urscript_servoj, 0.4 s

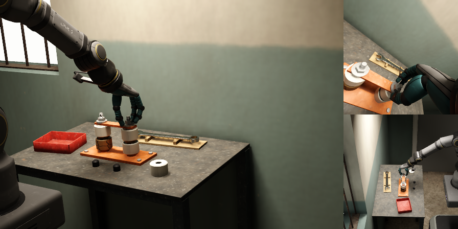R joints -11 10 -16 120 -19 16 31, 502 -43 905, -1 1 -100, 95 -30 -1, 26, tips 13 20 105, 20 58 105, 6 59 105. Torso joints 493. Base. Camera -609 -860 1319, 82 50 -28, 51 -86 -6
servoj([-0.1960, 0.1789, -0.2854, 2.0900, -0.3344, 0.2713, 0.5341])
rq_move(173)
set_thumb([0.013, 0.020, 0.105])
set_index([0.020, 0.058, 0.105])
set_middle([0.006, 0.059, 0.105])
set_torso([0.493])
set_base([0.000, 0.000, 0.0000])

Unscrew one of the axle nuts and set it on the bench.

servoj([-0.6169, 0.4084, -0.5801, 1.8381, -0.5500, 0.8294, 1.6286])
